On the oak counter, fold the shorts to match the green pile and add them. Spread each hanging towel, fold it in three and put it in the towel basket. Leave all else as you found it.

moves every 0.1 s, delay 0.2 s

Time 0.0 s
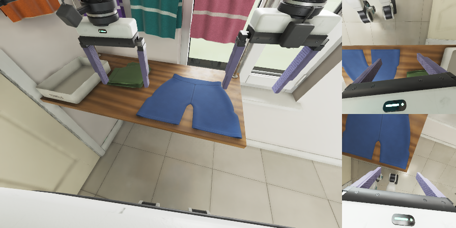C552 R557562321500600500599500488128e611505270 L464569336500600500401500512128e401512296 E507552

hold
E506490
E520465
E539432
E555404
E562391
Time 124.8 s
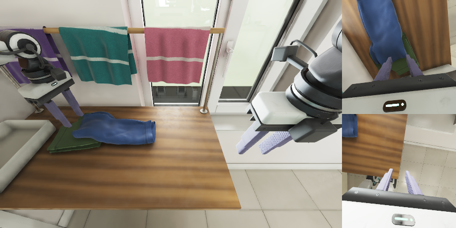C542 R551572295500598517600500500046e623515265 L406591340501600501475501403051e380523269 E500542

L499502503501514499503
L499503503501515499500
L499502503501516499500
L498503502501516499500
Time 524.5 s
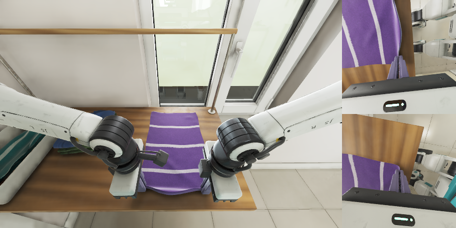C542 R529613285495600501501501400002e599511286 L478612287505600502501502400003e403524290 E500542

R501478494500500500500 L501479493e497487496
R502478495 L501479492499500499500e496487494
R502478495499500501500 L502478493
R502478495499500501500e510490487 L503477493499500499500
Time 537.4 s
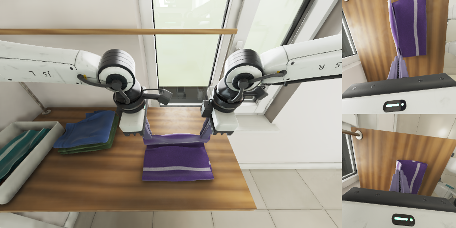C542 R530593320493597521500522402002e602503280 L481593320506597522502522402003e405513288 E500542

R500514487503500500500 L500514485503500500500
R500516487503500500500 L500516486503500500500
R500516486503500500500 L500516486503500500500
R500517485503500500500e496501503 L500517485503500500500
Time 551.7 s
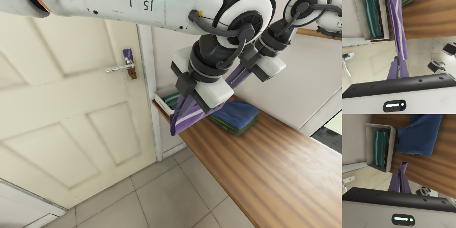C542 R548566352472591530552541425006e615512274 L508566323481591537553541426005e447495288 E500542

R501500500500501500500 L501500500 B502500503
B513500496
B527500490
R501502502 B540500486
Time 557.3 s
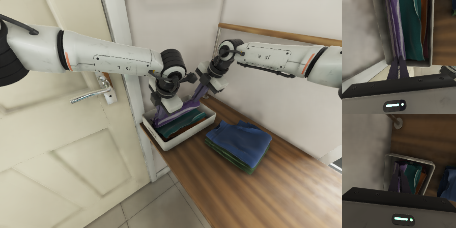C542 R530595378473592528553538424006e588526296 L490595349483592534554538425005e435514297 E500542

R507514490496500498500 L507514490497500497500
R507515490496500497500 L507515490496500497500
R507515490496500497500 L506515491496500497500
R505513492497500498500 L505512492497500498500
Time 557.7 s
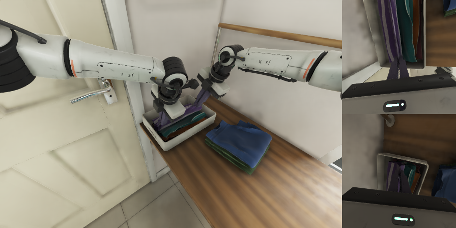C542 R533601374476594523554532422006e589527296 L493601345486594530556532424005e435518298 E500542

R504509495498500498500 L504509494498500499500e502501500
R502504498 L502505497
hold
hold
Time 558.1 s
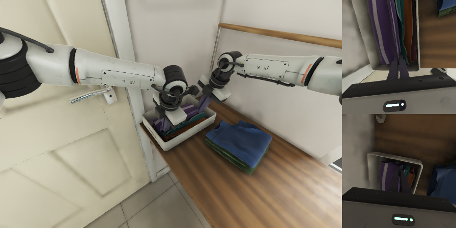C542 R536605371480596519555527421006e590528296 L495605342489596526556528422005e436519299 E500542

hold
hold
hold
R500500500500500500503 L500500500500500500510
L500500500500500500505
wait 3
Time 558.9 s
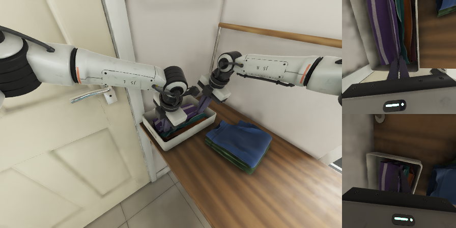C542 R536605371480596519555527421009e589528296 L495605342489596526556528422005e436519299 E500542

hold
hold
hold
hold
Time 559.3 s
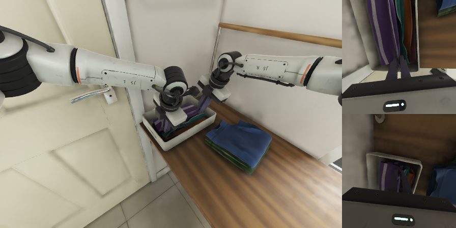C542 R536605371480596519555527421009e589528296 L495605342489596526556528422009e436519299 E500542

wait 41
R501500499500500500509 L501499499500500500509
R501499499
R502499498500500500511 L502499498499500499511
R503499496499500500500 L503499496
R504498494498500499500 L504498494498500499513
R505497492497500498500 L505497492497500498500
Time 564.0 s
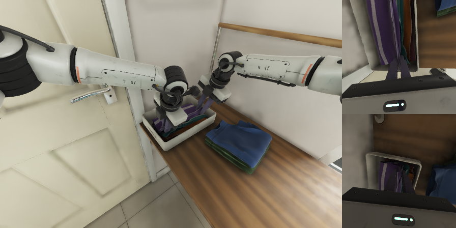C542 R536605370480596519555527421020e591528295 L496605342489596525557527422015e436519299 E500542

R505497492496500497503 L505497492496500497500
R504496494495500496500 L505497493495500496500
R504495495495499496500 L504495495495500496500
R503494495495499497500 L502494496495501497500
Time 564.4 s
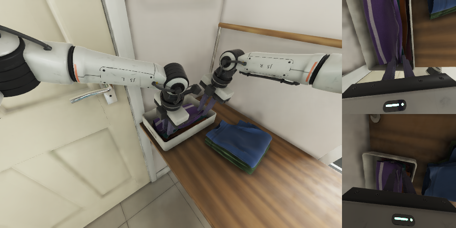C542 R539603367484598513556520420023e590526295 L498604338494598520558520421022e434519299 E500542

R502493496497500498500 L502493496497501498503
R501492497 L502492497
R501491498500500500503 L502490498
R502489499501500501500 L501490499501499501500
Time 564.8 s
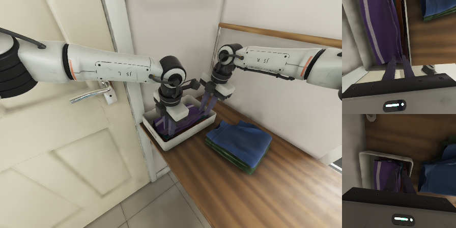C542 R540601365487599508557514419023e588525296 L499601336497599515557514419022e433519298 E500542

R501488499 L501489499502499502500
R501487499502500501500 L501487498
R502484496503500502505 L503484496502500502506
R505481493504500503500e519487488 L505480493504500503500
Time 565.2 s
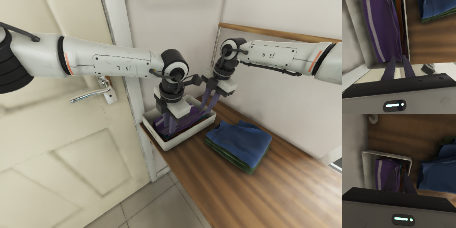C542 R540595364486598510557517420026e590522294 L500595336495598517558517420025e434515298 E500542

R508478489504500504505 L508477489505500504505
R510476486505501504500 L510476486506500504500
R512476484505501504504 L511477484505500504503
R513478483505500504500 L512478483505500504500
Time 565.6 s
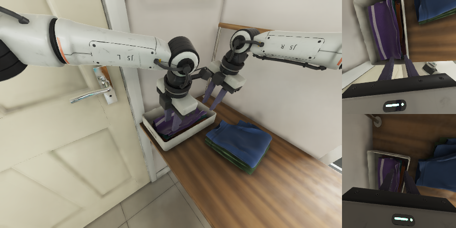C542 R543587361481597516556524421036e601517287 L503587332491597523557524421036e438508295 E500542

R513480482505500504503 L513480482505500503504
R513480480504500503500 L514480480505500503500
R514480480504500503503 L514481480504500504503
R513483481503500503500 L513483481503500503500
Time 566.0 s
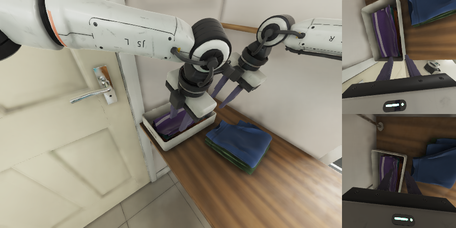C542 R549577353476594525553534423043e614515276 L508577324486594531555534424043e445501291 E500542

R511487485502500502504 L511486485503499502504
R507490490501500501500 L507490490
R504495494501500501500 L504495494501500501500
R502498497
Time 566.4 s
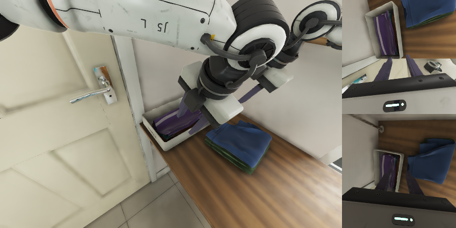C542 R554570345472591530552540425050e621515268 L513570316482591536554540426050e452496288 E500542

hold
hold
hold
R501497499500500500506 L501496498500500500506
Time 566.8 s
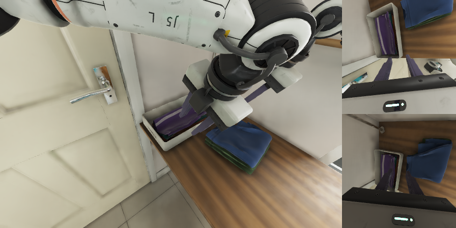C542 R555569344472591530552541425050e622516267 L514569315481591537554541426050e453496288 E500542

R503492497500500501512 L502492496501500501512
R506486495501500501500e504495491 L503486492
R509481493502500501518 L504481490501500501518
R509477492502500501500 L504477489502500501500
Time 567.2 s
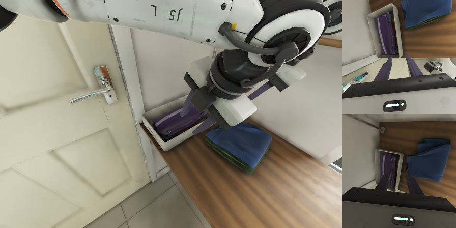C542 R556566343471591531551542425050e623515265 L515566313481591538554542427050e454494286 E500542

R510476492502500501506 L504476488502500502507
R510478492502500501500 L504477488502500502500
R509480493501500502506 L504480489502500501506
R507484494501500501500 L503485492
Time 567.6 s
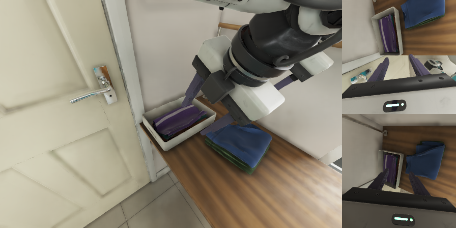C542 R561554339469589534550546427079e626514259 L517554308479589541552546428080e456489282 E500542

R504490497 L502490495501500501500
R502496499 L501495498
hold
R500500500 L500500500
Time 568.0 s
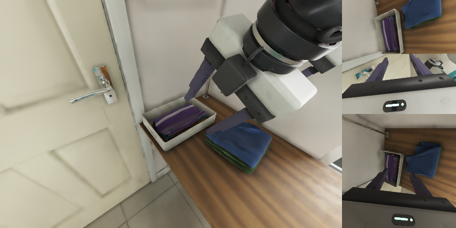C542 R563551338468588535550547427079e627514257 L518550306478588542552547429080e458487279 E500542

hold
hold
hold
hold
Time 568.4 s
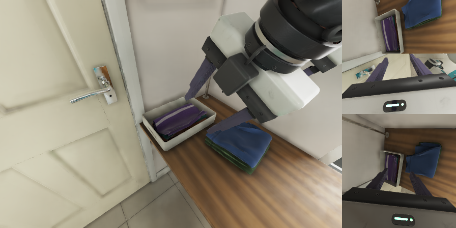C542 R563550338469588535550547427079e627514257 L518550306478588542552547429080e458487279 E500542

hold
hold
hold
hold
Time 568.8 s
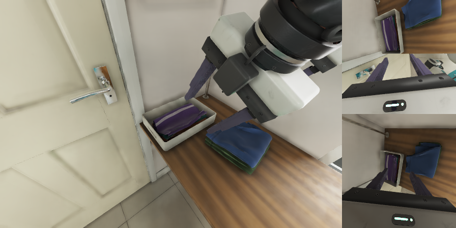C542 R563551338469588535550547427079e627514257 L518550306478588542552547429080e458487279 E500542

done
